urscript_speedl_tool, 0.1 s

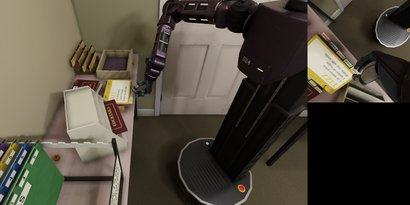R -76 621 702, -86 50 -14, 49 87 7, 12, tips 13 27 104, 20 51 105, 5 52 105, -8 34 56, -18 33 50. Base. Camera 1466, 2 70 71, 100 -3 0

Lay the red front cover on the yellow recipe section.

speedl(in_tool([-0.204, -0.056, 0.013, 0.17, -0.26, -0.16]), a=5)
rq_move(215)
set_thumb([0.000, 0.000, 0.000])
set_index([0.000, 0.000, 0.000])
set_middle([0.000, 0.000, 0.000])
set_ring([0.000, 0.000, 0.000])
set_little([0.000, 0.000, 0.000])
set_base([0.000, 0.000, 0.00])
